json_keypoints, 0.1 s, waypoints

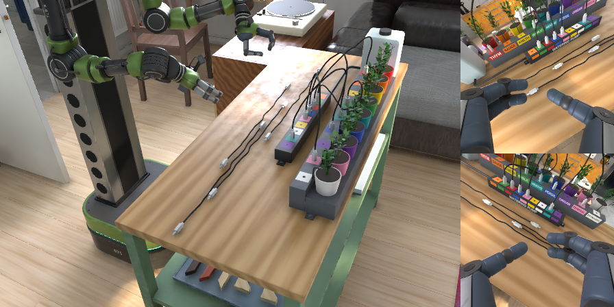R 537 -87 946, 81 24 -53, 47 -81 35, 27, tips 0 -22 129, 12 21 131, -12 21 130. L 536 272 946, 81 -24 -53, -47 -81 -34, 27, tips 0 22 129, 12 -21 131, -12 -22 130. Base. Camera 1157 -1106 1627, -41 68 -61, 88 47 -6
{"right": {"points": [439.7, -115.9, 1009.7, 526.0, -68.0, 937.4, 547.9, -105.9, 953.6], "thumb": [0.0, -22.4, 129.4], "index": [11.5, 21.4, 130.6], "middle": [-11.5, 21.4, 130.1]}, "left": {"points": [438.6, 300.7, 1010.0, 524.8, 252.7, 937.7, 546.8, 290.9, 953.9], "thumb": [0.0, 22.4, 129.3], "index": [11.5, -21.5, 130.8], "middle": [-11.5, -21.7, 130.2]}, "base": [0.0, 0.0, 0.000]}

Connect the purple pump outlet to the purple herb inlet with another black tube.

{"right": {"points": [455.4, -107.9, 1000.6, 535.2, -61.2, 920.4, 562.7, -93.3, 943.7], "thumb": [0.0, -22.6, 129.3], "index": [11.5, 21.6, 130.5], "middle": [-11.5, 21.9, 130.2]}, "left": {"points": [460.5, 301.1, 991.8, 536.8, 257.9, 906.4, 564.0, 291.0, 927.3], "thumb": [0.0, 22.3, 129.4], "index": [11.5, -22.1, 130.8], "middle": [-11.5, -22.5, 130.0]}, "base": [0.3, -0.4, 0.000]}
